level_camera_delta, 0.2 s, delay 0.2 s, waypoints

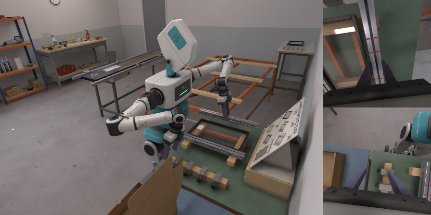R 8 732 858, -17 98 12, 58 0 82, 80. L 409 734 1206, 17 98 -11, 57 -1 82, 35. Base. Camera 880, -3 47 88, 100 5 0

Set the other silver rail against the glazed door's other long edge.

R499499501 L496500495499500501485 B500500501
